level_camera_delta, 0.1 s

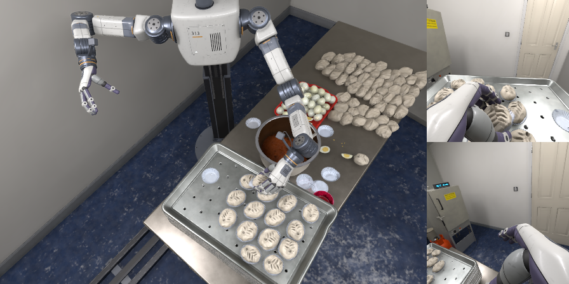R -482 804 752, 60 66 -45, -48 -14 -86, 96, tips 15 -12 123, 21 106 124, 4 106 125, -13 107 122, -28 104 102. L 69 1082 530, -66 74 7, 29 17 94, 53, tips 15 -13 124, 21 -80 126, 4 -81 126, -12 -76 122, -28 -77 109. Base. Camera 1330, -9 83 56, 99 10 0

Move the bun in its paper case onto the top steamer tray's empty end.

R501500500500500500500 L501500500500500500497t500497499i500499500m500501500r499500500l500499500 B497502458
